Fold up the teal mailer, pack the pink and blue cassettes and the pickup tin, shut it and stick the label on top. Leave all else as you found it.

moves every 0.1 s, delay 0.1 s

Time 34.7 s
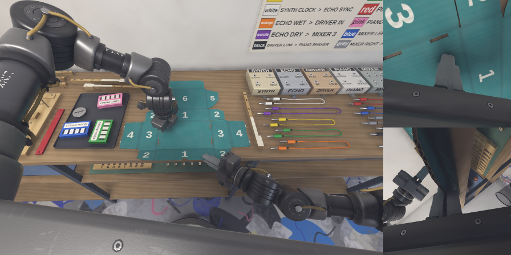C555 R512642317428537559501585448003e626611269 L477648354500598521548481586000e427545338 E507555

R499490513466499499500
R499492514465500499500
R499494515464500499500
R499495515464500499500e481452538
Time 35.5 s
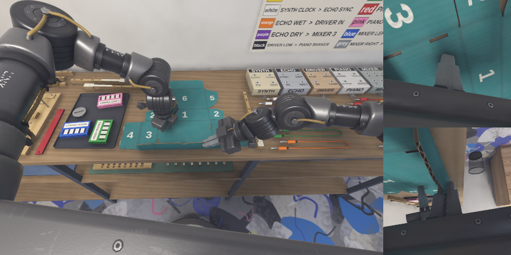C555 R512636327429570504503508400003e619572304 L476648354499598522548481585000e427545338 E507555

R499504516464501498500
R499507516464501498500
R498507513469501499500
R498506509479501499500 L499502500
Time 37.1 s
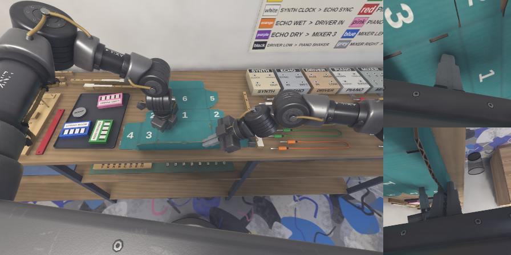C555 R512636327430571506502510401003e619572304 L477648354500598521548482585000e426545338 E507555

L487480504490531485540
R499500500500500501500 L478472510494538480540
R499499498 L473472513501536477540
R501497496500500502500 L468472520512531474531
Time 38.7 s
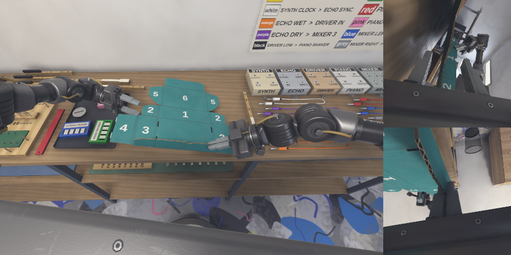C555 R516627319416554506500511401003e632576292 L449629362593521471524403508050e382573317 E507555

hold
hold
hold
hold
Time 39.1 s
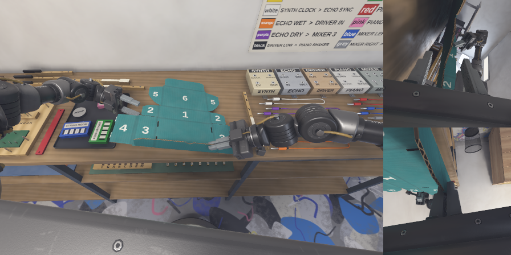C555 R516626319416554506500511401003e632576292 L449629361593518468522403509050e383573317 E507555

hold
L501499499
hold
hold
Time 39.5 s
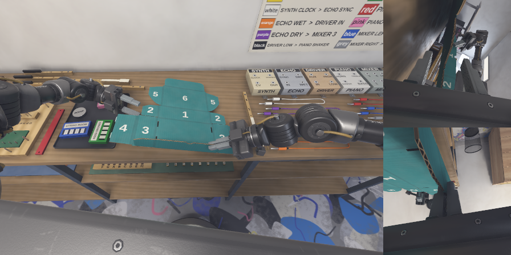C555 R516626319416554506500511401003e632576292 L449629361593518468522403509050e383573317 E507555

hold
L514503500
L528506500
L538509500
L538508501
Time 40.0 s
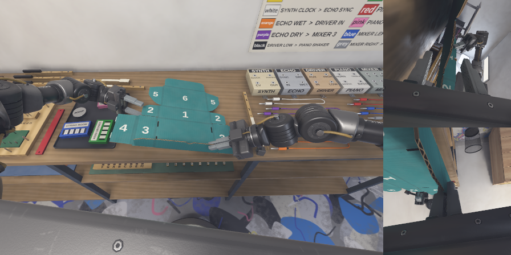C555 R516626319416554506500511401003e632576292 L452629361593518468522403509050e385574318 E507555

L538508501
L535508501500500500460
L523505500500500500460
L510502500500500500460
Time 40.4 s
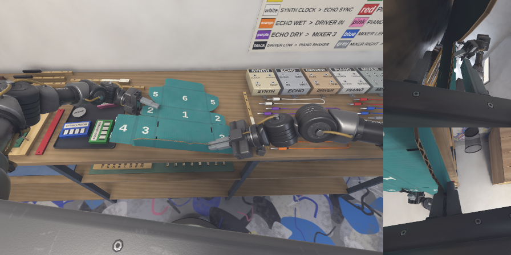C555 R516626319416554506500511401003e632576292 L468633361593518467522403509050e392578321 E507555

L501500500500499500460
hold
hold
hold
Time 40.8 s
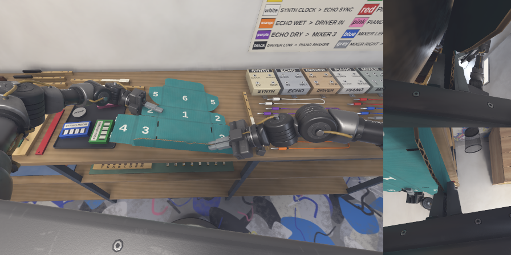C555 R516626319416554506500511401003e632576292 L471634361593518468522403510010e393579322 E507555

hold
hold
R500500500
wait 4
L500499500502501500500
L501496500510503500500
L501492500520505500500
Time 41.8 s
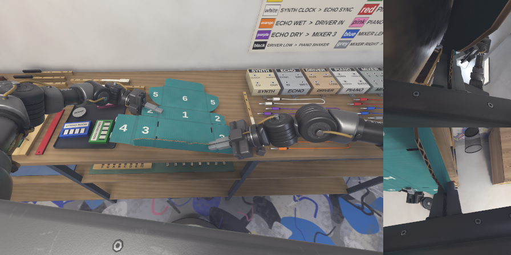C555 R516626319416554506500511401003e632576292 L471633361593518468522403509003e393579322 E507555

R500500500 L502490499526506500500
L502491499528506500500
R499501501499500499500 L501493499528506499500
R498501502 L500495500529506499500
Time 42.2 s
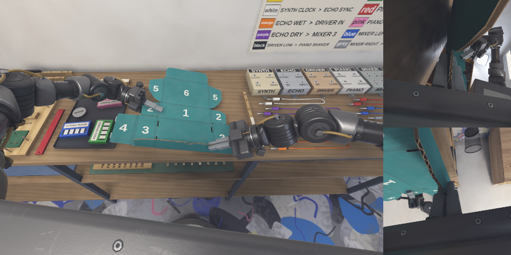C555 R516627319416554506500511401003e631576292 L472630361591527469521405479003e391570323 E507555

R498503503500500499500 L500498500529506498500
R498504504500500498500 L500500500529506498500
R497505504500500497500 L499502500528505497500
R497505505500500497500 L498504501528505497500
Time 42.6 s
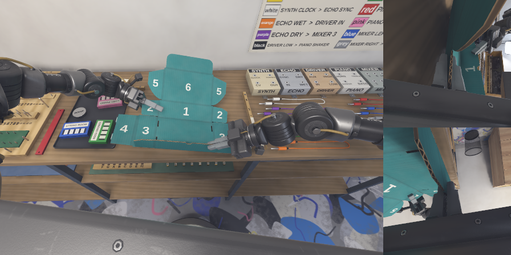C555 R516628320417556506500510401003e630576294 L472629361590535473517417447003e389562324 E507555

R496506506500500496500 L498508501528505496500e492499495
R496507507500500495500e490494511 L498511501529504496500e491505494
R496508507500500495500e489494512 L497515501528503495500e490510492
R496509507500500495500 L497515501528503495500e491512492
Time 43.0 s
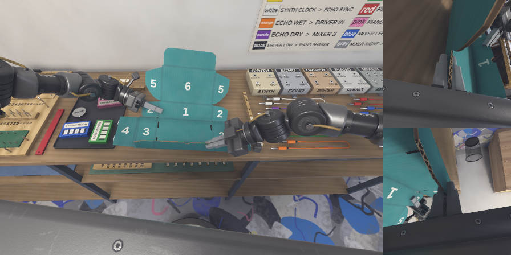C555 R514630322421561506501510401003e626574298 L471631361590540482510441420003e385561322 E507555

R496509508500500495500 L497517501528502495500e493517492
R497509508500500494500 L497516501528502495500
R497509507500500495500 L498516501525502495500
R497510505501500496500 L498516501519501496500
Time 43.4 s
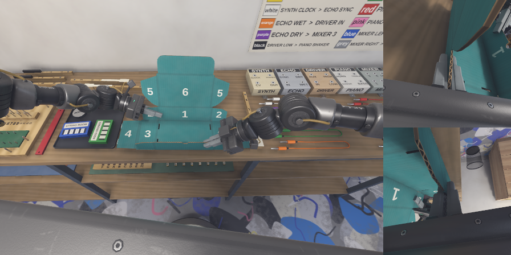C555 R513635325426567505502510401003e621572302 L470638362593537495503478402003e383567319 E507555

R498506503 L499511501512500498500
R500504502500500499500
hold
hold
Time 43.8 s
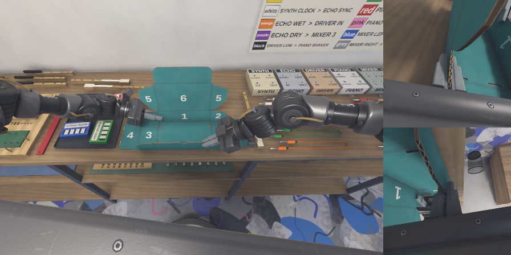C555 R512636327429570506502511401003e619572305 L470642363594534501502496400003e382571318 E507555

R500503499504500499527
R502502497508500499500
R508494494509500499500
R517483493509500500490
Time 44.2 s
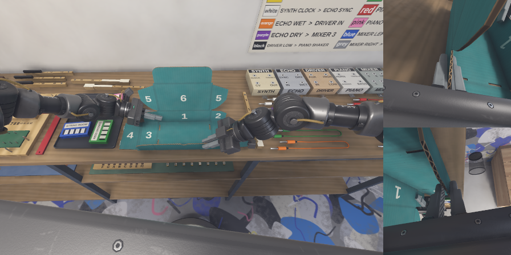C555 R512637326429570509502515401018e620573304 L470642362594534501502496400003e382571318 E507555

R529472490509500500500
R535469488510497499500
R529478488522486495500 L500503500
R518494488534473490500
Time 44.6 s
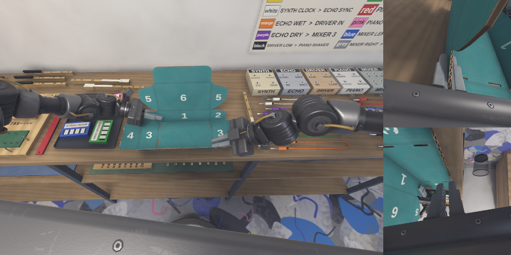C555 R520629323429569517502526403007e630568296 L470642362594534501502496400003e382571318 E507555

R510505488542466486500e509501490
R509507489544464485500
R509506489545464486500
R509509490541465488500
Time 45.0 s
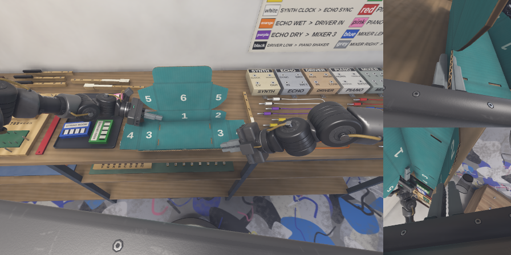C555 R528627318432569525544566439006e636567291 L470641362594534501502496400003e382571317 E507555

R509523495528467493500
R509537502513470498500
R509544507503473502500e496513499
R509539510501477503500
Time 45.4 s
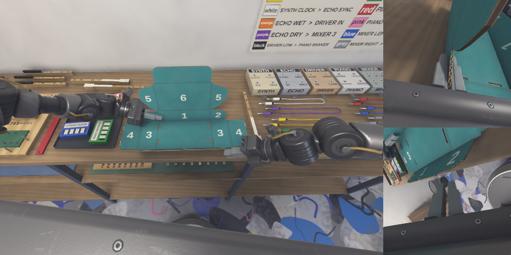C555 R530632315429566524566575489006e640574284 L470641363594534501503497400003e382571318 E507555

R506519520502485502500
R502498530504493500500
R495484536506498500500
R489483535508500500500
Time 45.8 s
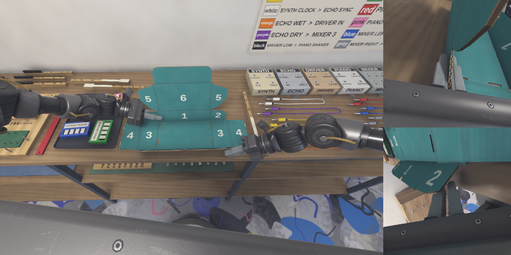C555 R533644323423563506564576510006e636575287 L470642362594534501502496400003e382571317 E507555

R479485530509501500500
R470488524509500499500
R464494512506497498500
R462499501503494496500e470497528
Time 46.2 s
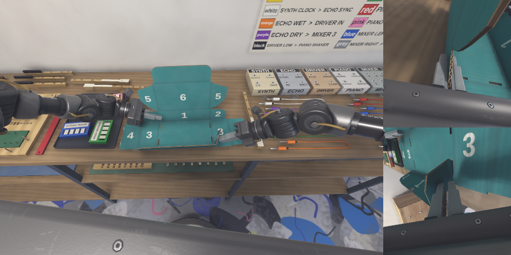C555 R526638334423563512564575518005e630574294 L470642363594533502503497400003e382572317 E507555

R465506488501492494500
R470509481501492494500
R482508484500495496500
R493504492
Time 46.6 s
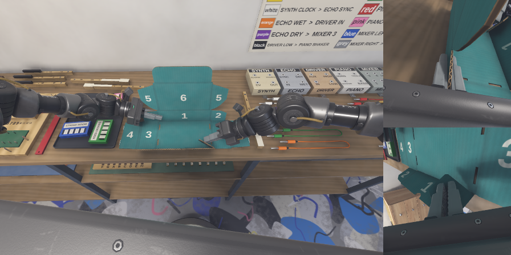C555 R513639331427568507567569527006e620573303 L470641362594534501502497400003e382571317 E507555

hold
hold
hold
R513495512500504503500
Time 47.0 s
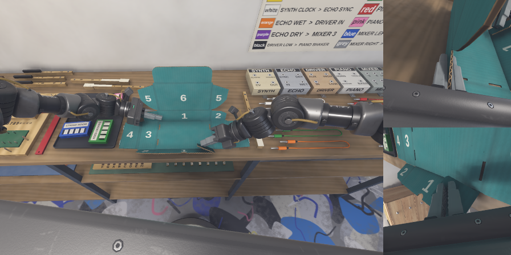C555 R511640329427569506567569528006e618573304 L470641362594534501502497400003e382571318 E507555

R528491521499508506500
R542492521497510507500
R548497514494509506500
R550500515490508505500
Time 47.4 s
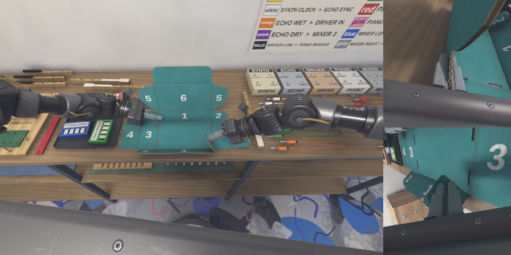C555 R520637334424564511565573522006e626573299 L470641362594534501502497400003e382571318 E507555

R549500522487507505500
R543496533490505503500e507487497
R536493543
R521492551
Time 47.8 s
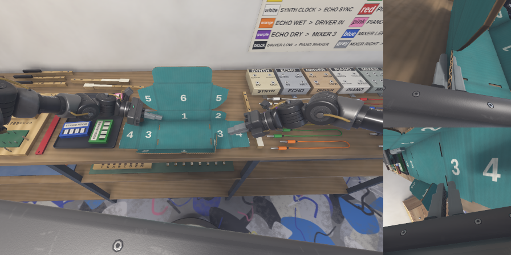C555 R537637341421561510562578506006e633571292 L470641363594534501502497400003e382571318 E507555

R508496553
R494502552499499500500
R484507546498498501500
R471515528495496503500
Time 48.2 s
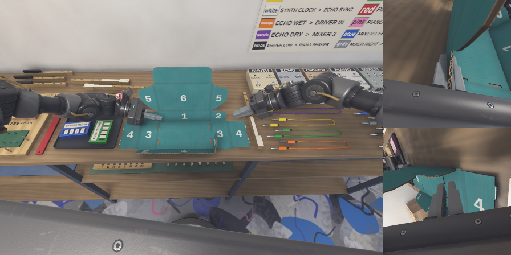C555 R544635363421561509561579504006e624568302 L470641363594534501502497400003e382571318 E507555

R465520508493495504500
R474517486496500502500
R488507473501507499500
R495500467505514496500
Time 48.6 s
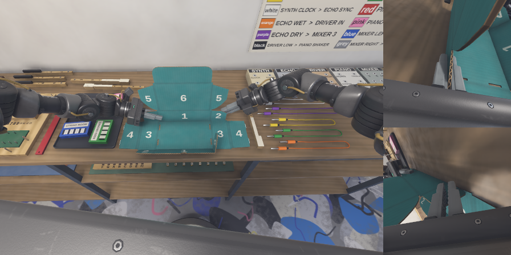C555 R533641367419558501558581501006e610573309 L470641362594534501502496400003e382571317 E507555

R491498467506516496500
R480498472505513497500e521509481
R471498478502508499500
R465499490501504501500
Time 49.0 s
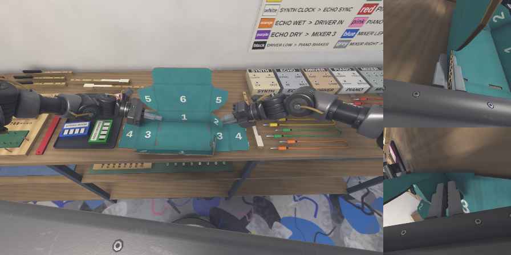C555 R528641355423561520562579495005e623577299 L469641362594534500501497400003e382571318 E507555

R463500500500503502500
R465501513500503501500
R470501521500503501500
R480501517
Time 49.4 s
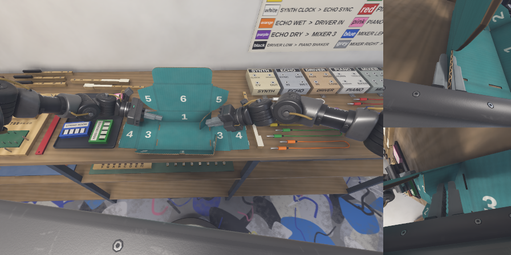C555 R515641354424560524560579492005e617581302 L470641362594534500502497400003e382571318 E507555

hold
hold
hold
hold
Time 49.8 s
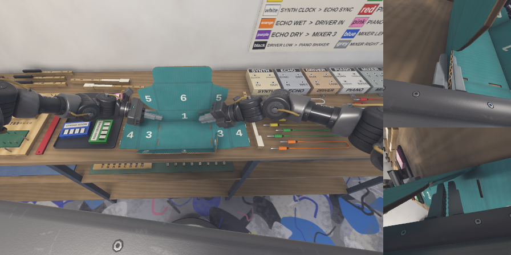C555 R510641358424560525560580492006e612582305 L470641363594534501502496400003e382571317 E507555

R513500490500499500500 L500503500501500500500
R526500481500497499500
R539499481500496499500 L500503499502500501500
R542496489500494499540 L500503499502500501500
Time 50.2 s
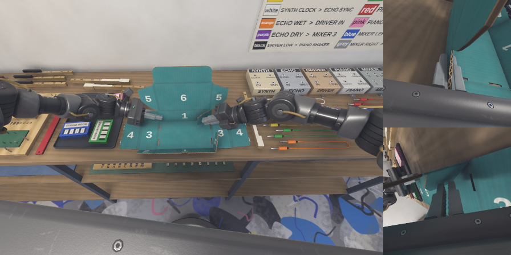C555 R515641355424560524560579493006e617581302 L470641362594533501502497400003e382571317 E507555

R543487490499488499540e526475489 L500503499502500500500
R538478486500485497539e522466494 L500503499502500500500
R518473483505493485500e512461502
R497473479510505471500e495455516 L500503500
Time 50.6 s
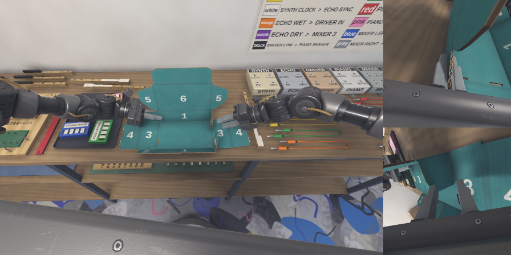C555 R531636350423562514562578501040e627573297 L470641362594534502502501400003e381571317 E507555

R484478477515512464500
R482486478517513464500
R482504479518511469500
R483520480518508475500
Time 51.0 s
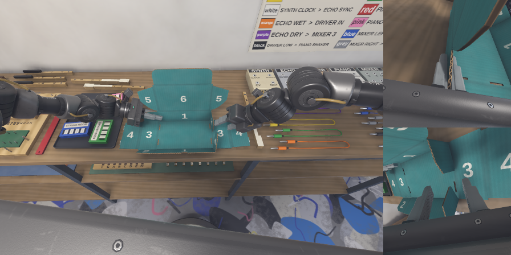C555 R528628341455583533589546503050e619556308 L470641362594534503502501400003e382571317 E507555

R484531485517505481500e408499536
R485532493516504485500e403498526
R488529506517503488500e408496517
R490526518517503490496e420502508
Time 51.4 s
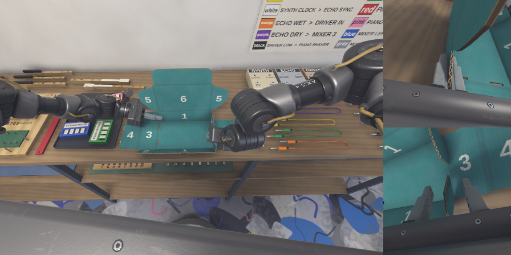C555 R523636335480583552598522502050e585553321 L470641362594534503502501400003e382571317 E507555

R494516522512502493500e453504503
R499506520504501495491e486500500
R503499518499500495500e502493499
R503498518497499495495
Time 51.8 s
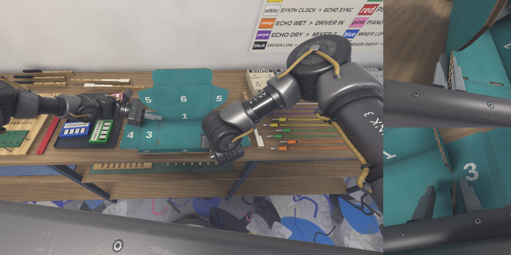C555 R520644342492574567600509502041e566553323 L470641362594534503502501400003e382571317 E507555

R502499519497499494500
R502501520497500495500
R502502515498500496500
R501502509
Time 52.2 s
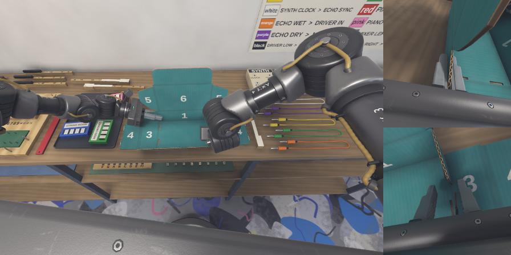C555 R521643347497577564600502503036e567550324 L470641363594534503503502400003e382571317 E507555

hold
hold
hold
R500499499501500501508
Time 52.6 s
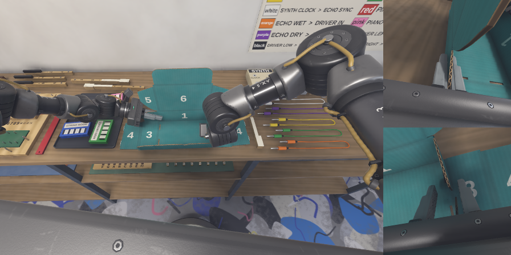C555 R521643350499578563600500502036e568550324 L470641363594534503503501400003e382571317 E507555

R500495497501500501510
R499495491502500502500
R498498486504500503500
R498502481505500505500
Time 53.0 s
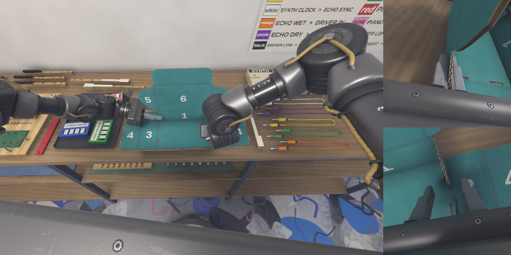C555 R521641348498577563600501502046e567549323 L470641362594534503503501400003e381571317 E507555

R498504481505500505500
R498504486504500504500
hold
hold
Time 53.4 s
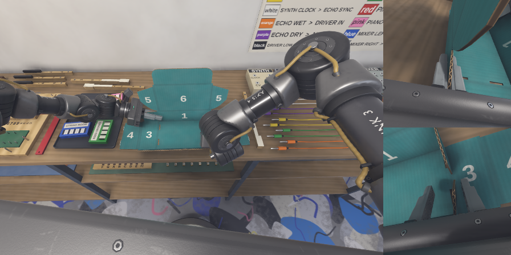C555 R520643341493573568600507502046e563552323 L470641362594534503503501400003e381571317 E507555

hold
R500503501
R500505502
R500506503
R500505503
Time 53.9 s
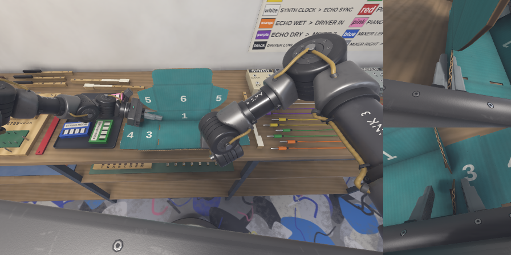C555 R520643341493573569600507502046e563553323 L470641362594534503503501400003e382571317 E507555

R500503504499500499500
R501500506498500499496
R501498509498500498500
R502497512498500497493
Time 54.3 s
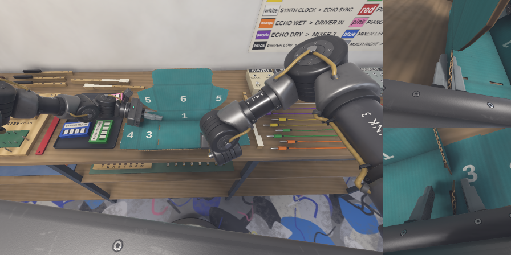C555 R520645342494573568600506502046e564554323 L470641362594534503503501400003e381571317 E507555

R501498513497500497500
R502499515497500497497e506492500
R501500515497500497500e504494500
R501501515497500497500e503495500
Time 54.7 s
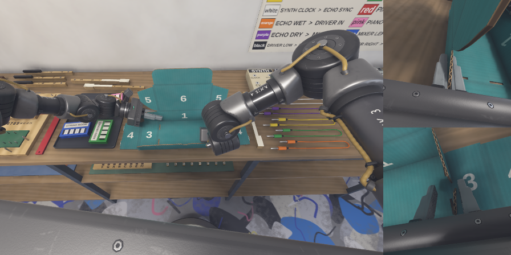C555 R521644347497576565600503502036e567551323 L470641363594534503503501400003e381571317 E507555

R501501510
hold
hold
hold
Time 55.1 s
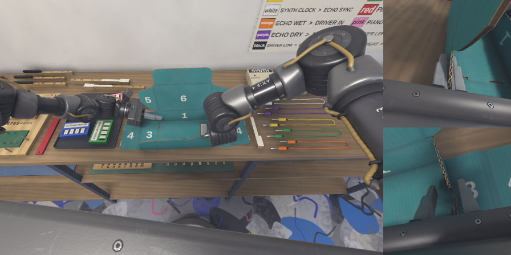C555 R521643351499578563600500502036e568550323 L470641363594534503503501400003e381571317 E507555

R500501500500500500484
hold
hold
R500501501
hold
